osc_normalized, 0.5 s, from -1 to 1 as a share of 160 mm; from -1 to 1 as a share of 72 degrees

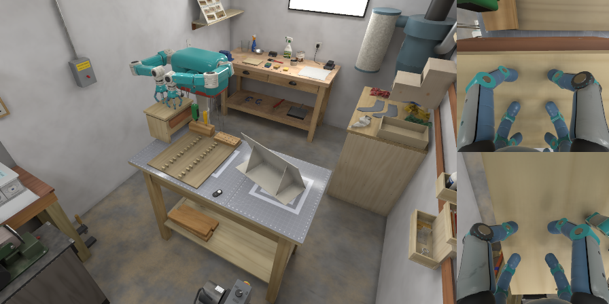R 410 -48 1211, 0 1 -100, 72 69 0, 56, tips 0 -35 123, 34 0 123, 0 34 123, -35 0 123. L 411 57 1197, 0 -1 -100, 72 69 -1, 56, tips 0 35 123, 35 0 123, 0 -35 123, -35 0 123. Base. Camera 1641 1237 2123, -67 -39 -63, -51 86 0

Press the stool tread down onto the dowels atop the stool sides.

[0.005, 0.000, -0.014, 0.000, 0.000, 0.000, 0.11, 0.000, 0.000, 0.000, 0.000, 0.000, 0.000, 0.000, 0.000, 0.000, 0.000, 0.000, 0.000, 0.000, 0.000, 0.000, 0.000, 0.000, 0.000, 0.12, 0.000, 0.000, 0.000, 0.000, 0.000, 0.000, 0.000, 0.000, 0.000, 0.008, 0.000, 0.001, 0.000, 0.000, 0.000]
